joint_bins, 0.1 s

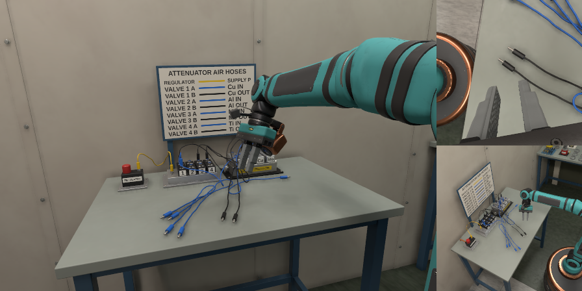R joints 5 -8 102 22 94 68, 551 45 150, -12 39 -91, 95 30 0, 24. Camera -80 308 380, 93 -27 -24, -29 -96 -4

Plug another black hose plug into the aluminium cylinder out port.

125 131 130 129 133 111 55
